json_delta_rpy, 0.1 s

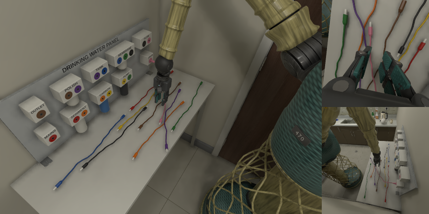R 496 -520 113, 2 3 -100, 75 -66 0, 29. Base. Camera 683 231 867, -17 -67 -72, -98 20 4

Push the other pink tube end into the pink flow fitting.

{"arm": {"position": {"x": 0.8, "y": 11.8, "z": -10.6}, "rotation": {"roll": -0.2, "pitch": 0.5, "yaw": 3.5}}}
